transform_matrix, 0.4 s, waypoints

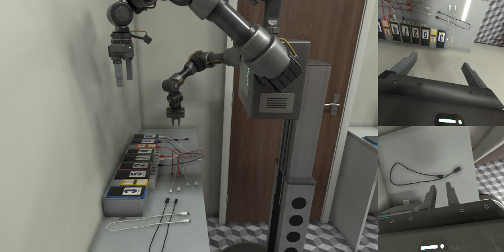R 473 -506 935, 3 -42 -91, -100 -7 0, 25. L 572 183 1340, 0 0 -100, 0 100 0, 110. Base. Camera 299 1087 1502, 5 -94 -34, -100 -6 0
right matrix: 0.068 -0.997 0.029 0.473 -0.907 -0.074 -0.415 -0.506 0.416 0.002 -0.909 0.935; gripper: 0.025
left matrix: -1.000 0.000 -0.001 0.572 0.000 1.000 0.000 0.183 0.001 0.000 -1.000 1.340; gripper: 0.110
base: 0.000 0.000 0.000

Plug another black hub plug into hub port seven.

right matrix: -0.355 -0.923 -0.149 0.457 -0.849 0.385 -0.362 -0.529 0.391 -0.002 -0.920 0.913
left matrix: -1.000 0.000 -0.002 0.572 0.000 1.000 0.000 0.183 0.002 0.000 -1.000 1.339
base: 0.000 0.000 0.001
